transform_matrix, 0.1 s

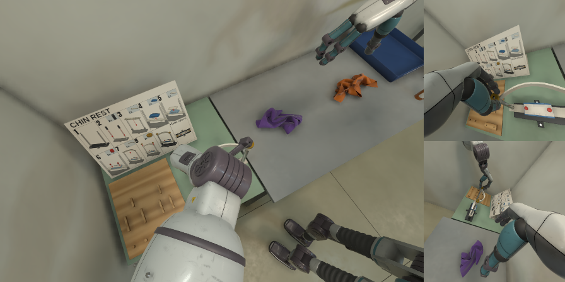R 513 -307 435, 0 0 -100, 59 81 0, 119, tips 21 -14 152, 30 130 154, 6 130 155. L 650 201 267, -7 1 -100, -99 -13 7, 15, tips 22 -40 153, 34 -74 154, 8 -78 154. Base. Camera 501 276 837, 28 -29 -91, -75 -66 -2
right matrix: -0.808 0.590 -0.004 0.513 0.590 0.808 0.001 -0.307 0.004 -0.001 -1.000 0.435; gripper: 0.119; thumb: 0.021 -0.014 0.152; index: 0.030 0.130 0.154; middle: 0.006 0.130 0.155
left matrix: 0.129 -0.989 -0.070 0.650 -0.991 -0.130 0.009 0.201 -0.018 0.068 -0.997 0.267; gripper: 0.015; thumb: 0.022 -0.040 0.153; index: 0.034 -0.074 0.154; middle: 0.008 -0.078 0.154
base: 0.000 0.000 0.000

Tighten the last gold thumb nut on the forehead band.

right matrix: -0.808 0.590 -0.004 0.513 0.590 0.808 0.000 -0.308 0.003 -0.003 -1.000 0.435
left matrix: -0.235 -0.970 -0.063 0.650 -0.972 0.234 0.014 0.203 0.001 0.064 -0.998 0.267; gripper: 0.000; thumb: 0.024 -0.070 0.142; index: 0.032 -0.061 0.149; middle: 0.008 -0.065 0.149
